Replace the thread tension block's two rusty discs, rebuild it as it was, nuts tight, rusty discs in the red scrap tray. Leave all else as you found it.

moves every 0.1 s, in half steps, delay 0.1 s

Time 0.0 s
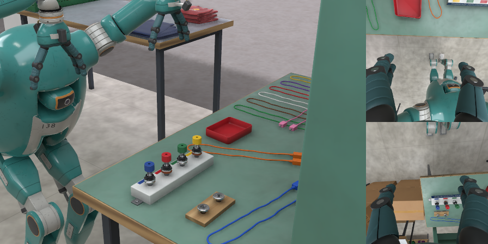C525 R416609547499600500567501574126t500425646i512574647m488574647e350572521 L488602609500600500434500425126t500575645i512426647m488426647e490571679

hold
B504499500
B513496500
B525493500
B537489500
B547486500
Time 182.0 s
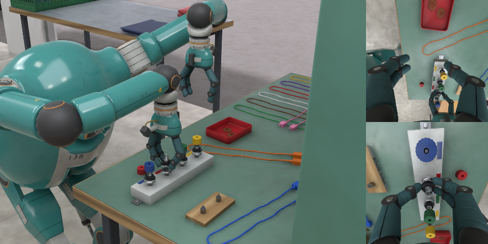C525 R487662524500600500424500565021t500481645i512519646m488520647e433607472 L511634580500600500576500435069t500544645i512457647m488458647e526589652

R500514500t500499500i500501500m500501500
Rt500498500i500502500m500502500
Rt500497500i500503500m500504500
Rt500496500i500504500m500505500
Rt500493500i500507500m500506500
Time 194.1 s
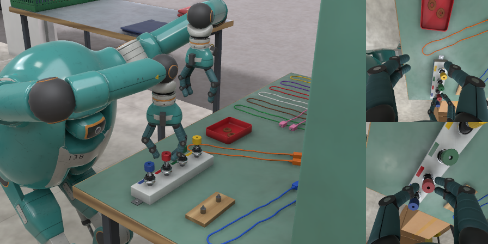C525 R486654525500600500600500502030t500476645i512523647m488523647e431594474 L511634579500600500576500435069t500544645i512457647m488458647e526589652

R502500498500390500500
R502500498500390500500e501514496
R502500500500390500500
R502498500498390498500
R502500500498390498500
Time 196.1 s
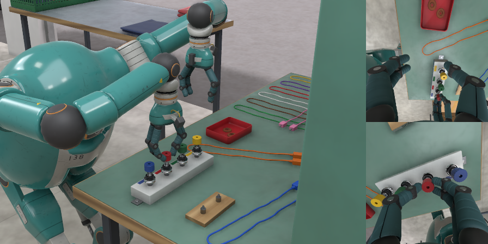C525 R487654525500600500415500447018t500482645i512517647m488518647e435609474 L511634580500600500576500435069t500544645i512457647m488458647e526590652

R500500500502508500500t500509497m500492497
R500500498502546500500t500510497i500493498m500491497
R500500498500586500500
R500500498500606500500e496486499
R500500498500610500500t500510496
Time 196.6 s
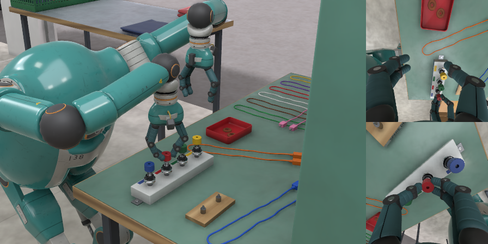C525 R487654525500600500401500488016t500483645i512516646m488516646e435609473 L511634580500600500576500435069t500544645i512457647m488458647e526590652

R500500498502610500500
R500500498502610500500e493488497
R498500498500610500500
R498500498500610502500e496484501
R498500498502612502500
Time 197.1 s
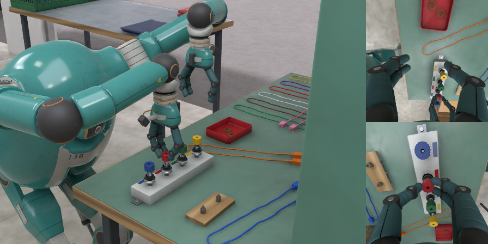C525 R487654524501600500430501572015t500483645i512516646m488516646e433605473 L511634579500600500576500435069t500544645i512457647m488458647e526589652

R498500498502612500500e494484499
R498500500500610500500
R498498500500610500500
R498500500502610500500e496482503
R498500500502610500500
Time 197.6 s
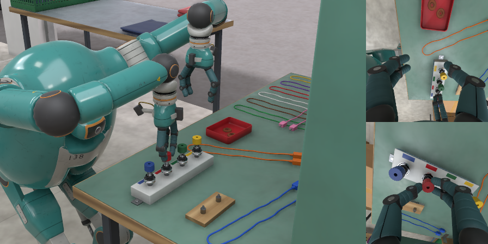C525 R487654524500600500525500597015t500484645i512516646m488517647e432601473 L511634580500600500576500435069t500544645i512457647m488458647e526589652

R498500500500610500500
R498500502500610500500e494480503
R498500502502610500500
R498500502502610500500
R500500502502610500500e497478507
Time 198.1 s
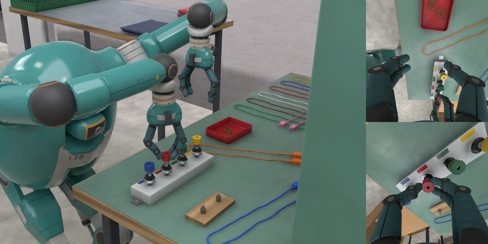C525 R486654525500600500596500528015t500484645i512516646m488517647e431596474 L511634580500600500576500435069t500544645i512457647m488458647e526590652

R500500502500610500500
R500500502500612500500
R500500502502610500500e498478509
R500498502502610500500
R500500502502610500500
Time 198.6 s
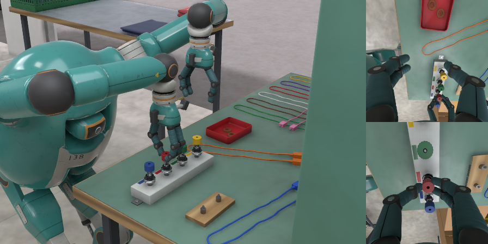C525 R486654525500600500574499432015t500484645i512516646m488517647e430591476 L511634579500600500576500435069t500544645i512457647m488458647e526589652

R502500502502610500500t500507497i500494498m500492497e498478511
R502500502502610500500t500506498i500495499m500494498
R500500500502612502500t500502499i500498499m500498499
R500500500500604502500t500499500i500501500m500501500e496476511
R500500500500564500500t500498500i500502500m500502500
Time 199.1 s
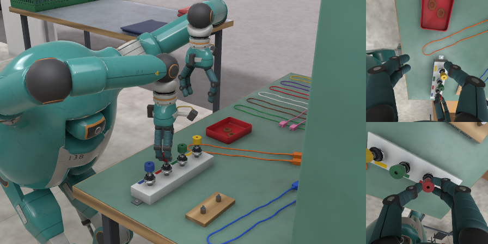C525 R487654525500600500470500404017t500483645i512516646m488517647e429585478 L511634579500600500576500435069t500544645i512457647m488458647e526589652

R500500502500522500500t500497500i500504500m500504500
Rt500496500i500505500m500504500
R500500500500500500500t500495500i500505500m500504500
Ri500504500
R500500500500492500500i500502500
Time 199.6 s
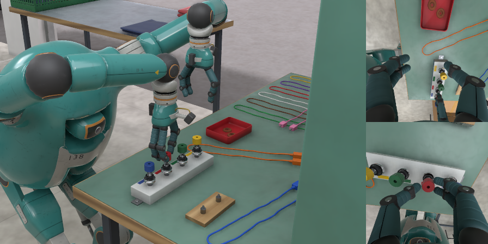C525 R487654525500600500453500412027t500478645i512522646m488522647e429583479 L511634580500600500576500435069t500544645i512457647m488458647e526589652

R500500500500454500500
R498500500500414500500
R498500498500394500500e502518491
R498500498498390498500
R498498498498390498500
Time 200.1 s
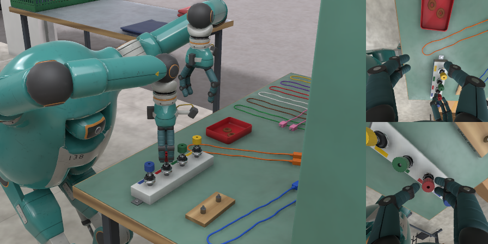C525 R487654525500600500504500400029t500476645i512523646m488523647e430586477 L511634579500600500576500435069t500544645i512457647m488458647e526589652

R498500498500390500500
R500500498500390500500e502520491
R500500498498390500500
R498500500498390500500
R500502498500390500500e500520492
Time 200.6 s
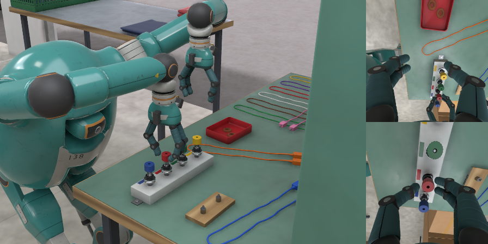C525 R486654525500600500592500461029t500476645i512523646m488523647e430592475 L511634579500600500576500435069t500544645i512457647m488458647e526589652

R500500498500390500500
R500500498498390500500
R502500498498392500500e506520497
R502500498500390500500
R502500500500390500500e504516497
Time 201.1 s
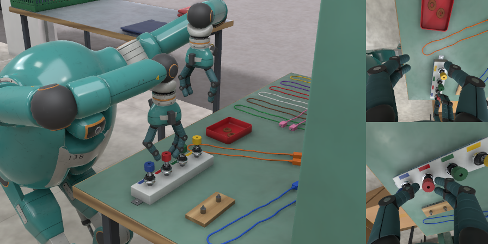C525 R486654524500600500581500558029t500476645i512523646m488523647e431598473 L511634580500600500576500435069t500544645i512457647m488458647e526589652

R502500500498390498500
R502500500498390500500e504512499
R502500500498390500500
R502500500500390500500
R502502500500390500500e502514498
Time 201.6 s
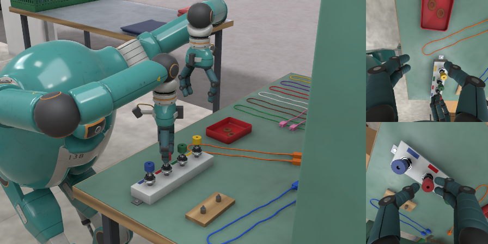C525 R487654524500600500492500600029t500476645i512523646m488523647e433602473 L511634580500600500576500435069t500544645i512457647m488458647e526589652

R502500500500390500500
R502500502498390500500
R502500502498390498500e504510501
R500500502500390498500t500503500i500496500m500495500
R500500502500392500500t500504500
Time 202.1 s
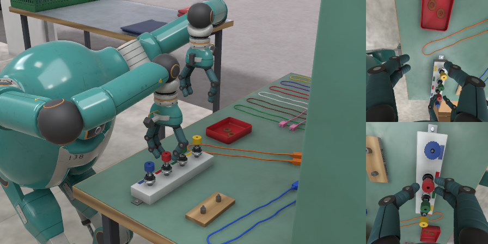C525 R487654524501600500411501545029t500476645i512523646m488523647e434606473 L511634580500600500576500435069t500544645i512457647m488458647e526589652

R500502502498398500500i500496500m500495500
R500500500498436500500t500504500i500495500m500496500
R500498502500476500500t500500501i500499500m500499500
R500500500t500504499i500497499m500496499
Rt500508497i500494498m500493497
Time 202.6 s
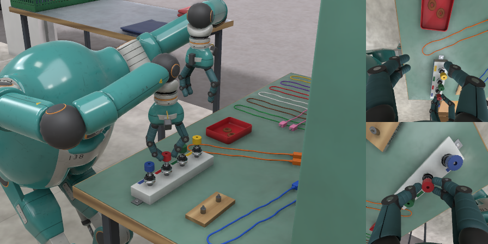C525 R487654525500600500401500487020t500481645i512518647m488518647e435609473 L511634580500600500576500435069t500544645i512457647m488458647e526589652

R500500500500508500500t500509496m500492497e495492497
R500500500500546500500t500506498i500495499m500494498e496488499
R500498498500586500500t500507497i500495498m500493497
R500500498500606500500t500508497
R500500498502610500500i500494497m500492497e496486501
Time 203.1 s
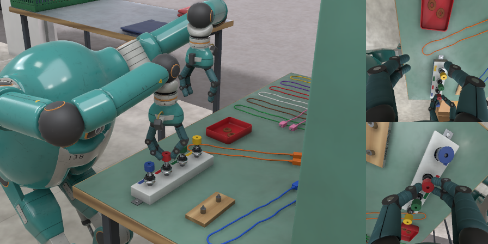C525 R487654525500600500402500520017t500483645i512517646m488516646e434607473 L511634579500600500576500435069t500544645i512457647m488458647e526589652

R500498498502610500500t500510496i500493497m500491497
R498498498500610500500t500511495i500492497m500490496
R498498498500610500500t500512495i500491497m500489496e496484501
R498498498502610500500t500513495i500490497m500488496
R498498500502610500500e494484499
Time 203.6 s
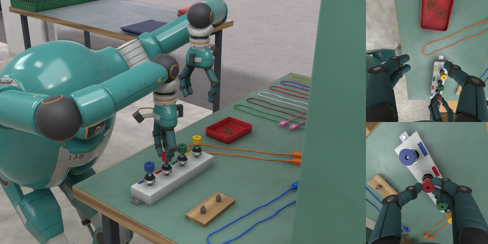C525 R487654524500600500475500597015t500483644i512516645m488516646e433604473 L511634580500600500576500435069t500544645i512457647m488458647e526589652

R498498500502612500500
R498498500500610502500e496482503
R498498500500610502500
R498498500500610500500e494482501
R498500500502610500500
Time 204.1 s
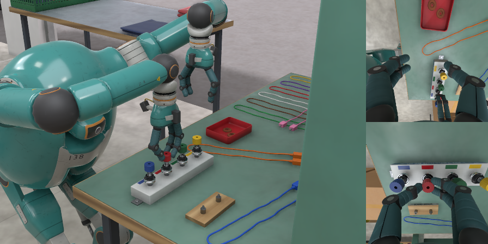C525 R486654524500600500563500578015t500484644i512516646m488516646e432600473 L511634580500600500576500435069t500544645i512457647m488458647e526589652

R498500502502610500500e492478501
R498498502500610500500
R498498502500610500500
R500500502502610500500e497480507
R500500502502610500500
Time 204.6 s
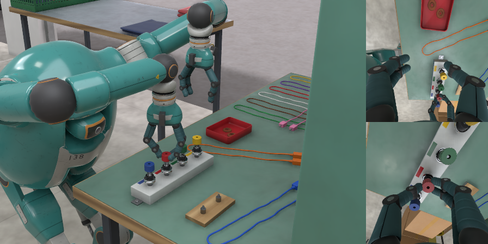C525 R486654525500600500599500487015t500484644i512516646m488516646e431595474 L511634580500600500576500435069t500544645i512457647m488458647e526589652

R500498502500610500500
R500498502500610500500e498478509
R500500502502610500500
R500498502502610500500e496476509
R502498502502610500500t500509497i500492498m500491497
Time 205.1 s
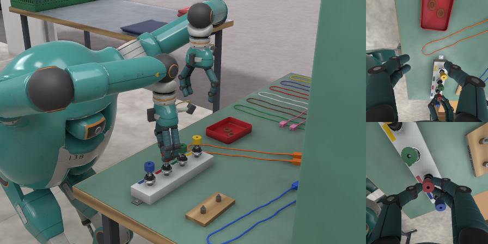C525 R487654525501600500530500405015t500484644i512516646m488516646e430589476 L511634579500600500576500435069t500544645i512457647m488458647e526589652

R502500500502610500500t500503499i500497499m500497499
R500500500502602500500t500499500i500501500m500501500e496476511
R500500500500564502500t500498500i500502500m500502500
R500500502500524502500t500497500i500503500m500503500
Rt500497500i500504500m500504500
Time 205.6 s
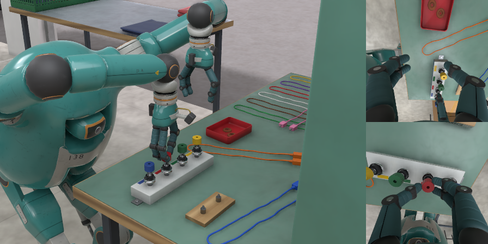C525 R487654525500600500453500412019t500482645i512518646m488518646e429583479 L511634580500600500576500435069t500544645i512457647m488458647e526589652

hold
Ri500503500
R500500500500492500500i500501500
R500500500500454498500t500498500i500501500m500502500
R498500498500414498500
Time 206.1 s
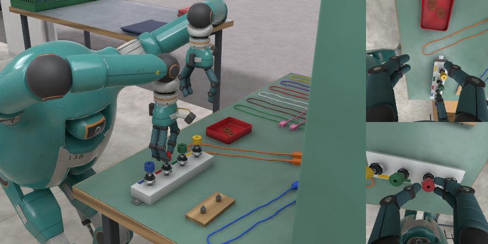C525 R487654525500600500458500409025t500479645i512522646m488521647e429584479 L511634580500600500576500435069t500544645i512457647m488458647e526589652

R498500498498394500500i500501500e502520489
R498500498498390500500t500498500
R498500500500390500500
R498500498500390500500e503518493
R500500498498390500500
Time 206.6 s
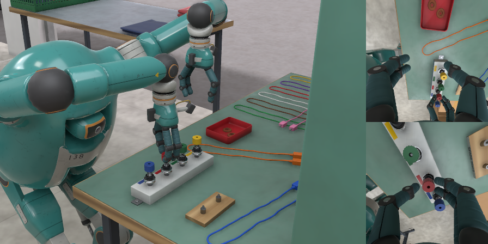C525 R486654525500600500543500410029t500476645i512522646m488523647e430590476 L511634580500600500576500435069t500544645i512457647m488458647e526589652

R500500498498390500500
R500500498500390500500
R500500498500390500500e501516494
R500500498500390500500
R500500498500390500500
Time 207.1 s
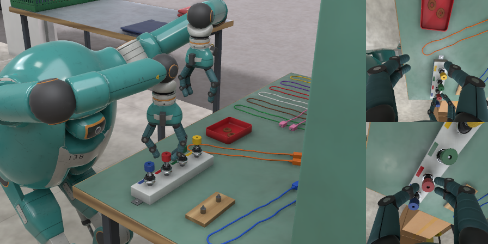C525 R486654525500600500600500500029t500476645i512522646m488523647e431595474 L511634579500600500576500435069t500544645i512457647m488458647e526589652

R500500498500390500500
R502500498498390498500e504516497
R502502500498388498500
R502500500498390500500e504512499
R502500500500390500500
